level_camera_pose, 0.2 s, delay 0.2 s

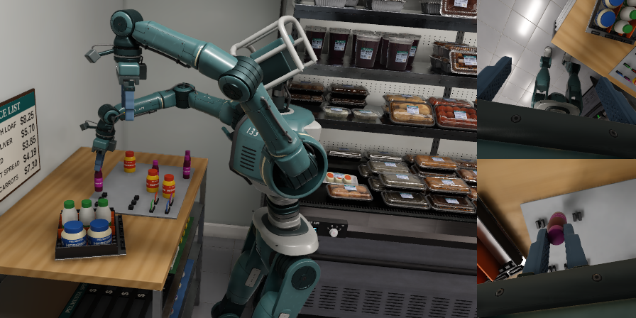R -471 700 1702, -20 98 1, 3 0 100, 20. L -254 330 1191, 0 100 0, -28 0 96, 110. Base. Camera 850, 3 35 94, 100 -7 0
R382675675480598501503500600020 L437582548500600500472500596110 B500500500

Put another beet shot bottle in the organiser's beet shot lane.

R383671649480598497486500599017 L437583548
